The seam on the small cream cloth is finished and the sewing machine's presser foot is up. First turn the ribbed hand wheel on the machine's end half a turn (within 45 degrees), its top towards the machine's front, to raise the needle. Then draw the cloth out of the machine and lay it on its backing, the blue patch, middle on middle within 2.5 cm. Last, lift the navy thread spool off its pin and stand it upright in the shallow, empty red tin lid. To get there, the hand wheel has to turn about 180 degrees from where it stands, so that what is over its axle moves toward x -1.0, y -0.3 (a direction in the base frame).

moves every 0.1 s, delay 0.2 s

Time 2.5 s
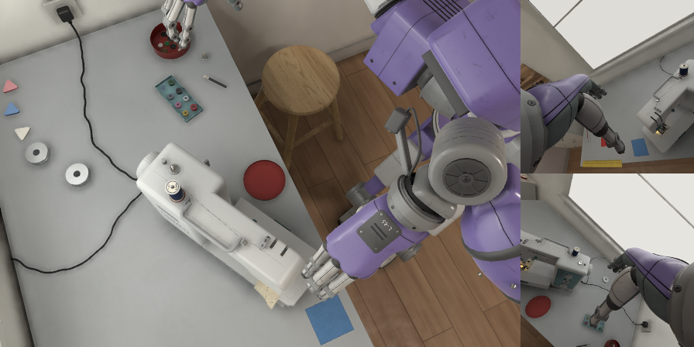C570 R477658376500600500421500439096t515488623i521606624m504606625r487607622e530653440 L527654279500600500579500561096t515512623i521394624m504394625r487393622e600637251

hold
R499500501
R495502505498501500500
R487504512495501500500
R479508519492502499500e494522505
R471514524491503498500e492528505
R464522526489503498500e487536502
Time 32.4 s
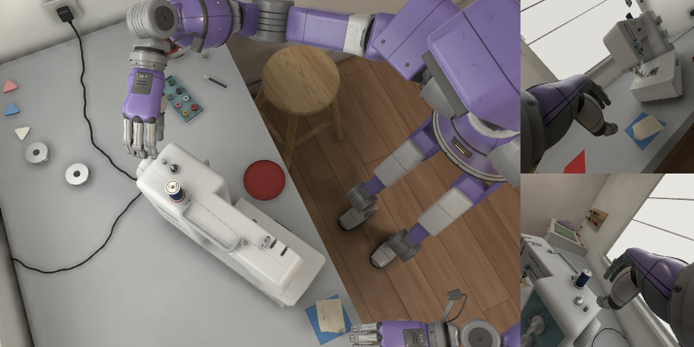C570 R449696335495590456489455411039t515521624i521574625m504575625r488576622e503702412 L554756253450587499587550503040t515481625i521426625m504426625r487425621e666698237

R510502475510496500500
R508503481508497500500
R507502485506497500500
R504501491
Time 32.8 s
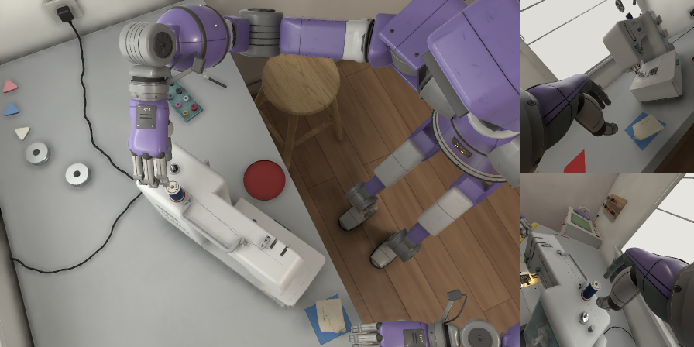C570 R455696323499596473495473404042t515519624i521576626m504575626r488576622e498698400 L554756253450587499587550503040t515481625i521426625m504426625r487425621e666698237

R502501495501499500500
R501500499501500500500
hold
R500500500
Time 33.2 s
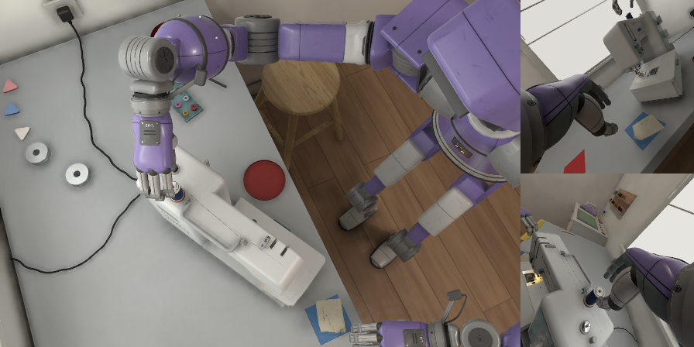C570 R457697319499598479498479402042t515519624i521576626m504575626r488576622e497697395 L554756253450587499587550503040t515481625i521426625m504426625r487425621e666698237

hold
R500502500
R500509499
R500518498
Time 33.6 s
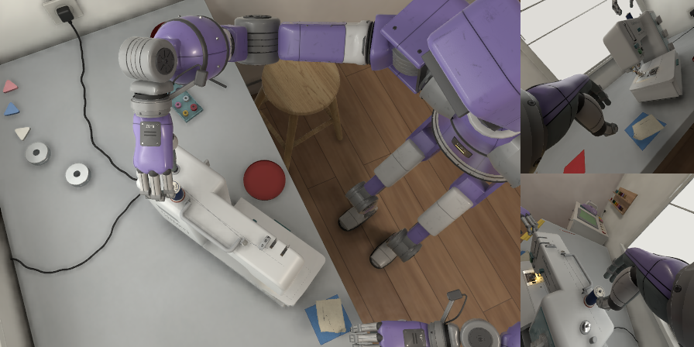C570 R457697319499598480498480402042t515519624i521576626m504575626r488576622e497696395 L554756253450587499587550503040t515481625i521426625m504426625r487425621e666698237

R500522498499500499500
R500521498e504508508
R500516498e503505506
R500512499
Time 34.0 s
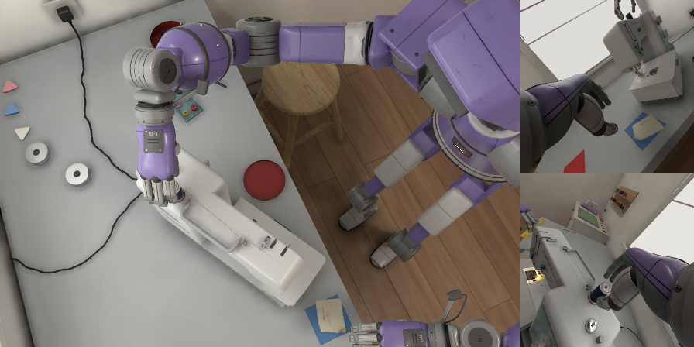C570 R457704318500598479498479402042t515519624i521576626m504575626r488576622e498700396 L554756253450587499587550503040t515481625i521426625m504426625r487425621e666698237

R500506499
hold
R500500500
hold
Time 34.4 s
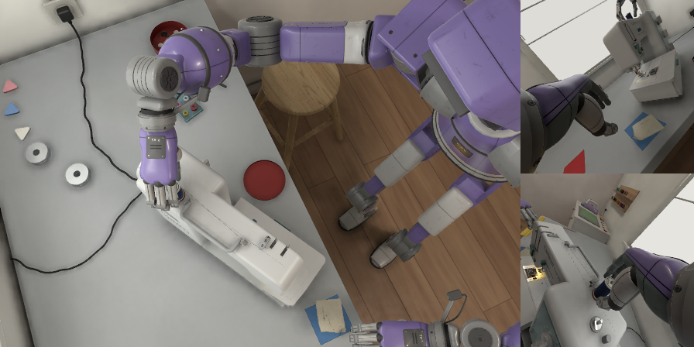C570 R457708318500598479498479402042t515519624i521576626m504575626r488576622e499702398 L554756253450587499587550503040t515481625i521426625m504426625r487425621e666698237

Rt500502501i500496500m500497500r500497500
Rt500508501i500491500m500491500r500491500
Rt500512500i500487500m500487500r500487500
Rt500513500i500488500m500488500r500488500
Rt500506498i500495499m500498499
Rt501514496i500493497m500498498
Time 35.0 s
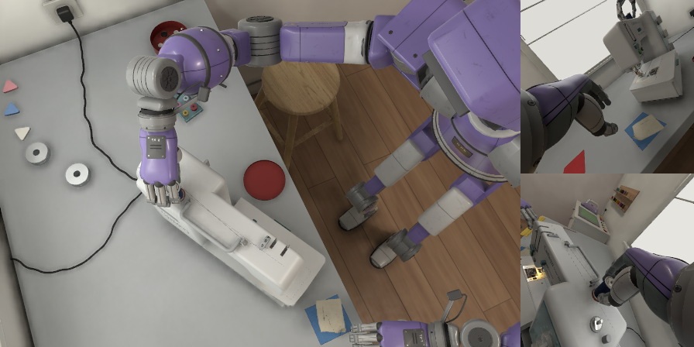C570 R457708318500598479498479402024t515527625i521565626m504565626r488565622e499702398 L554756253450587499587550503040t515481625i521426625m504426625r487425621e666698237

Rt502522492i500490496m500496497
Ri499489496
R500499500t502521493i499487496m500492497r500498500
R500493499
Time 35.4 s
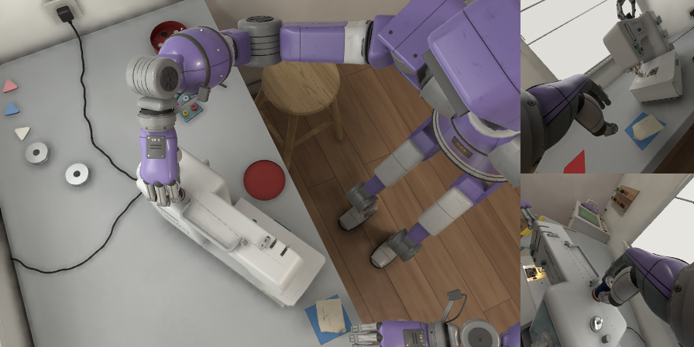C570 R457708318500598479498479402021t515529624i522565626m504565625r488560622e499702398 L554756253450587499587550503040t515481625i521426625m504426625r487425621e666698237

R500486499
R500477500
R500470500
R502462501
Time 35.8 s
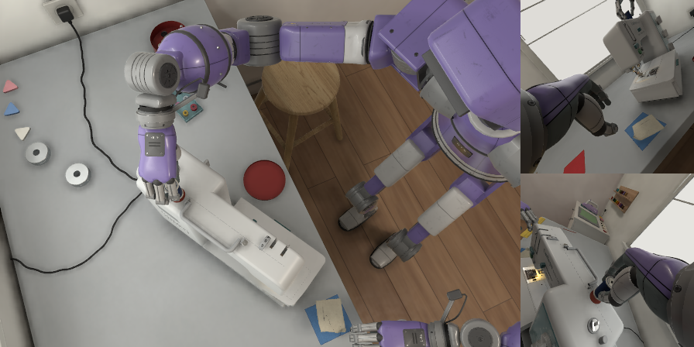C570 R457705318500598479498479402020t515529624i521564625m503565625r488558622e498700397 L554756253450587499587550503040t515481625i521426625m504426625r487425621e666698237

R507459505500499500500
R521470515500496500500
R535487526500492500500
R543498533500489500500
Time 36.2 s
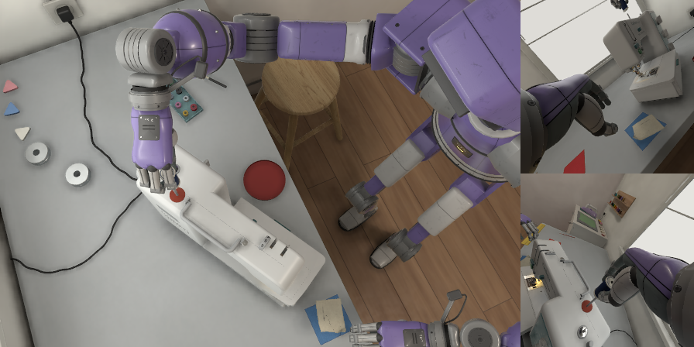C570 R458691319500598479498479402020t515529624i521564625m503565625r488558622e496693394 L554756253450587499587550503040t515481625i521426625m504426625r487425621e666698237

R545502534500489500500
R546505533500489500500e516505542
R546508532501488499500e519502543
R544514531500487499500
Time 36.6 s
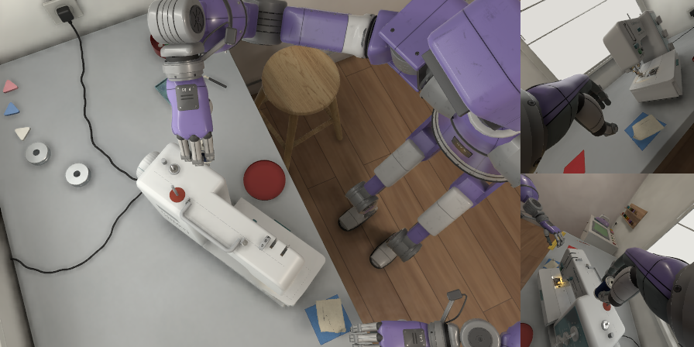C570 R476688332502598479512479403020t515529624i521564625m503565625r488558622e500695406 L554756253450587499587550503040t515481625i521426625m504426625r487425621e666698237

R540521529500487499500
R529523521500491499500e527489541
R517521512e524483534
R512521508e520483525
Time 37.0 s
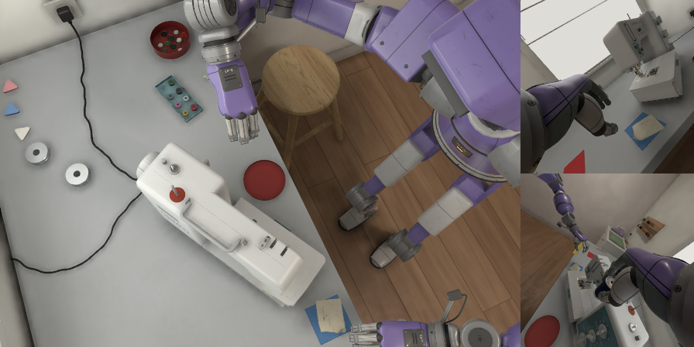C570 R493694345506598479529479407020t515529624i521564625m503565625r488558622e509696425 L554756253450587499587550503040t515481625i521426625m504426625r487425621e666698237

R511521507501498499500e515494517
R511523507e511514509
R509537506e510541501
R507549505e514552498
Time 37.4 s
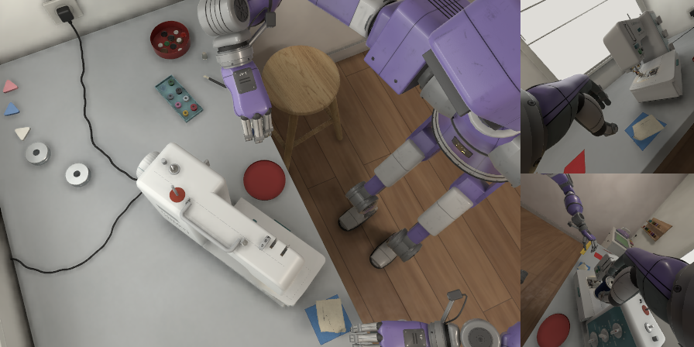C570 R498701348507598480531479407020t515529624i521564625m503565625r488558622e517690436 L554756253450587499587550503040t515481625i521426625m504426625r487425621e666698237

R504555503e517547498
R501555501e518537499
R500555500e518530499
R500555500t500520494e518526499
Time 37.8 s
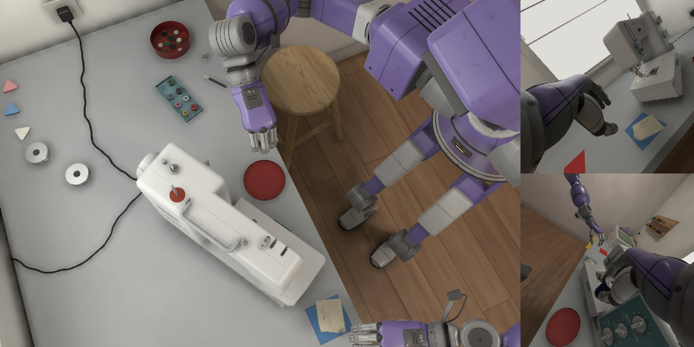C570 R501723350507598480531479407020t515529624i521564625m503565625r488558622e523709436 L554756253450587499587550503040t515481625i521426625m504426625r487425621e666698237

R501556500
R501554500
R501555500
R500552500
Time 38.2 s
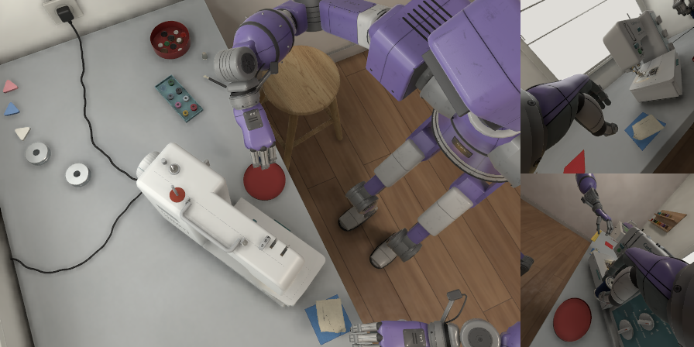C570 R501745350508598480531479407020t514529624i521564625m503565625r488558622e530720436 L554756253450587499587550503040t515481625i521426625m504426625r487425621e666698237

R500546500t502521493m501493497
R500540500
R500532500
R500526500
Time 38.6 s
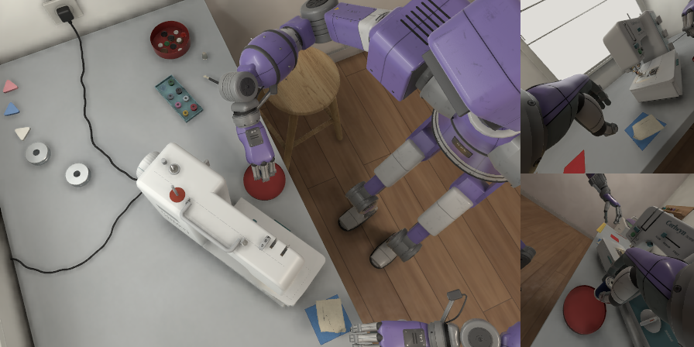C570 R501766350508598480531479407020t514529624i521564625m504565625r488558622e536728434 L554756253450587499587550503040t515481625i521426625m504426625r487425621e666698237

R500519500
R500512500
R500506500
Rt503521493
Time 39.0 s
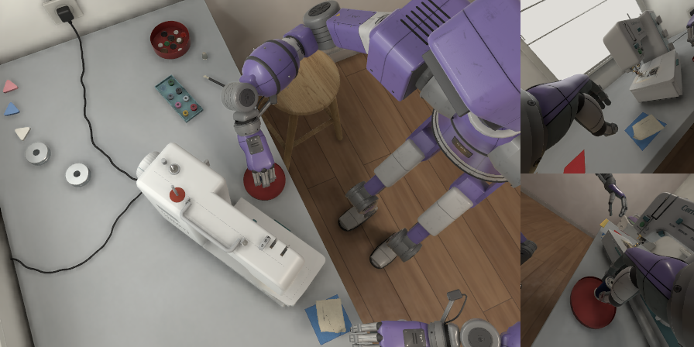C570 R501776350507598480531479407020t514529624i521564625m504565625r488558622e539732432 L554756253450587499587550503040t515481625i521426625m504426625r487425621e666698237

hold
hold
R500500500
R500502500
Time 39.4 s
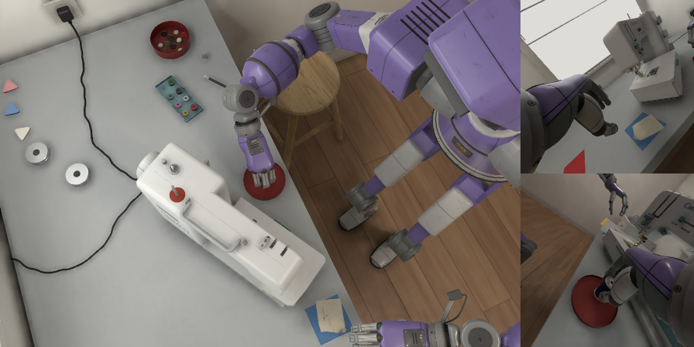C570 R501777350507598480531479407020t514529624i521564625m504565625r488558622e539733432 L554756253450587499587550503040t515481625i521426625m504426625r487425621e666698237

R500505500
R500506500
R500506500
R500506500
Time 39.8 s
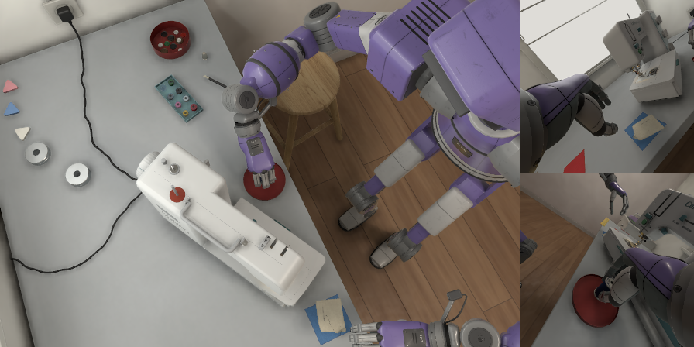C570 R501778350507598480531479407020t515529624i521564625m504565625r488558622e539733431 L554756253450587499587550503040t515481625i521426625m504426625r487425621e666698237

R500506500
R500500500
hold
hold
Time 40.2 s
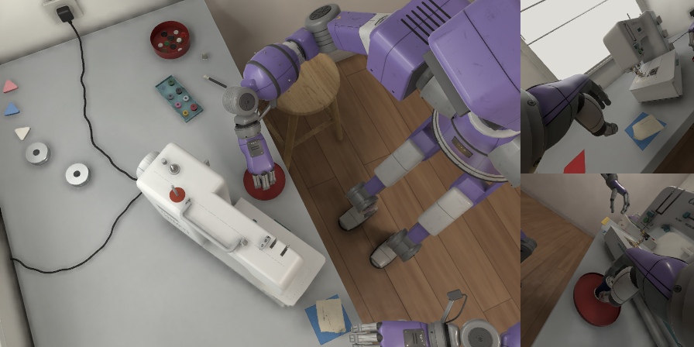C570 R501780350507598480531479407020t515530624i521564625m504565625r488558622e540734431 L554756253450587499587550503040t515481625i521426625m504426625r487425621e666698237

hold
hold
Rt504520494i499486496
Rt504519494i499487496
Rt501509498i499494498m500496499
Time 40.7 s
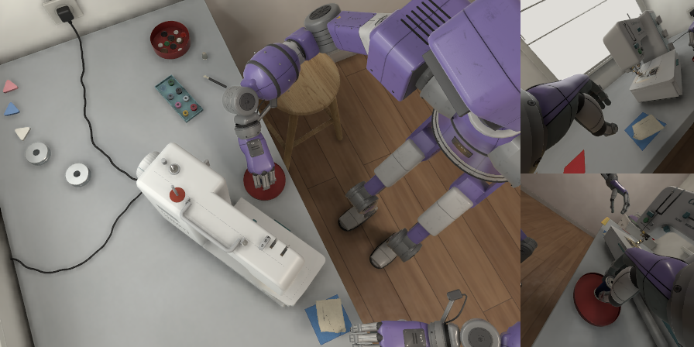C570 R501780350507598480531479407020t515530624i521564625m504565625r488558622e540734431 L554756253450587499587550503040t515481625i521426625m504426625r487425621e666698237

Rt499500500i500500499m500501500
Rt499499500i500501500r500501500
Rt499499500i500501500m500502500r500502500
Rt500499500i500502500m500502500r500503500
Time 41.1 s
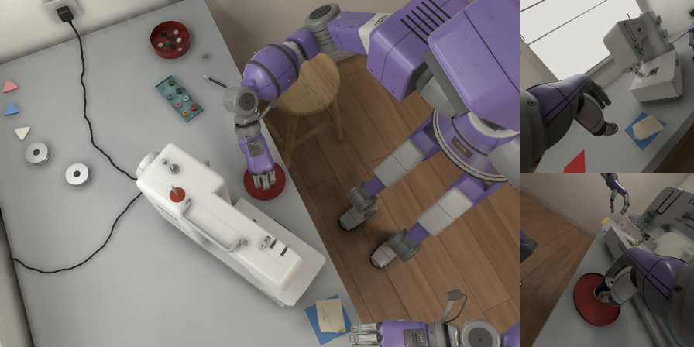C570 R501780350507598480531479407022t515528625i521565625m504565625r488558622e540734431 L554756253450587499587550503040t515481625i521426625m504426625r487425621e666698237

R499500500t500497500i500503500m500503500r500504500
Rt500491500i500509500m500509500r500512500
Rt500491500i500509500r500510500
Ri500506500r500510500
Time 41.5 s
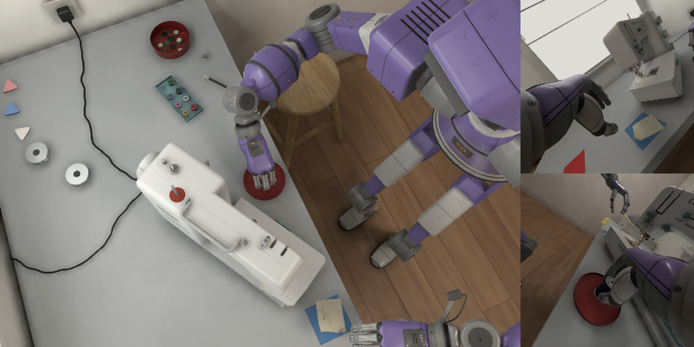C570 R501780350507598480531479407027t515526625i521568625m504568625r488561622e539734431 L554756253450587499587550503040t515481625i521426625m504426625r487425621e666698237

Rr500507500
hold
hold
R500494500
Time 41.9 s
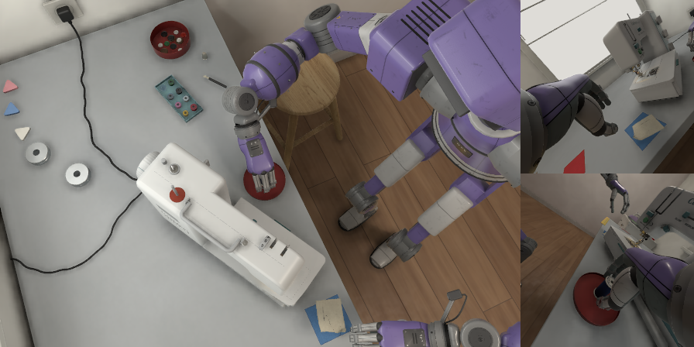C570 R501780350507598480531479407044t515518625i521576626m504576625r488574622e539734431 L554756253450587499587550503040t515481625i521426625m504426625r487425621e666698237

R500484500
R500472502
R499460506
R497457512
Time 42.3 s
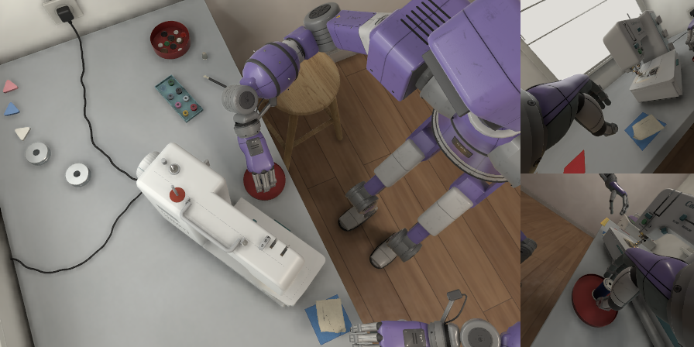C570 R501777350507598480531479407044t515517625i521576626m504576625r487577622e539733432 L554756253450587499587550503040t515481625i521426625m504426625r487425621e666698237

R494462519
R493471520
R494479517
R497488510
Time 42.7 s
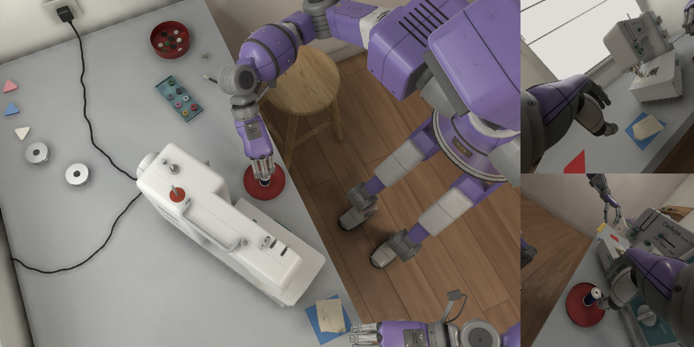C570 R500761354507598480531479407044t515517625i521576626m504576625r487577622e537726436 L554756253450587499587550503040t515481625i521426625m504426625r487425621e666698237

R499495505
hold
hold
hold
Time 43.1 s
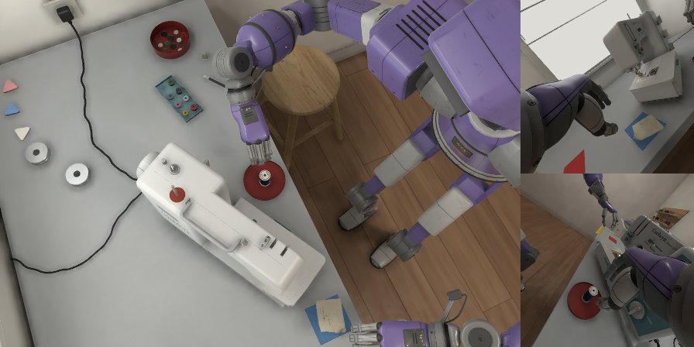C570 R498755359507598480531479407044t515517625i521576626m504576625r487577622e537723439 L554756253450587499587550503040t515481625i521426625m504426625r487425621e666698237

hold
hold
hold
hold
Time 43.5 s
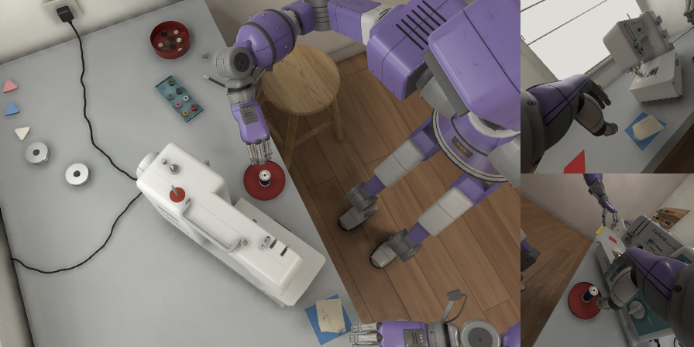C570 R498755359507598480531479407044t515517625i521576626m504576625r487577622e537723439 L554756253450587499587550503040t515481625i521426625m504426625r487425621e666698237

hold
hold
hold
hold
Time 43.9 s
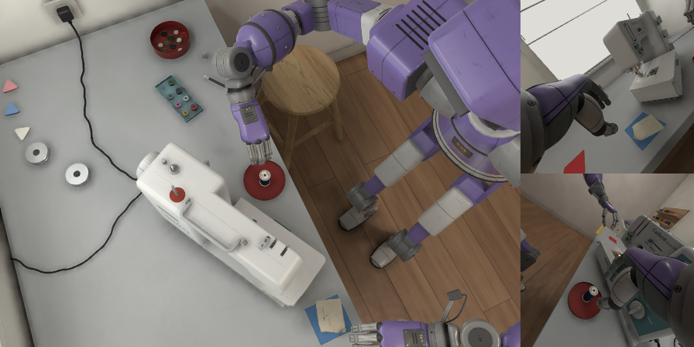C570 R498755359507598480531479407044t515517625i521576626m504576625r487577622e537723439 L554756253450587499587550503040t515481625i521426625m504426625r487425621e666698237

done
